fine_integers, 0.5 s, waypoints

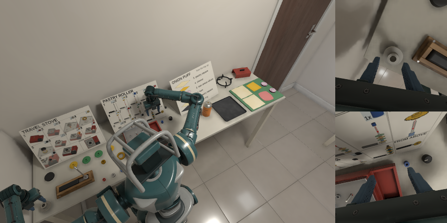R 452 -307 130, 1 0 -100, -26 -96 0, 72. L 395 540 78, 1 1 -100, 4 -100 -1, 50. Base. Camera -271 109 1101, 52 -39 -76, -65 -76 -5
45194,-30686,12986,-31102,4164,-96,7174,39510,54041,7773,-31334,-668,-103,5025,0,0,0

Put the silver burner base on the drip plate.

45194,-30686,12976,-31103,4164,-95,7174,39524,53504,3990,-31333,-657,-83,5025,-4,-7,-1
